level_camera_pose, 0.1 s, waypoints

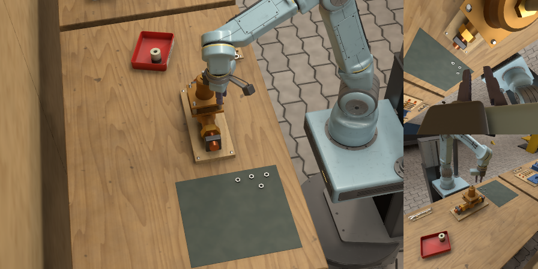R -10 1272 1185, 0 100 0, 35 0 94, 22. Base. Camera 1480, -4 77 64, 100 5 0
R498818546500600500535500594022 B500500500

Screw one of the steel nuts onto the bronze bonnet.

R510832526500600501586499552022
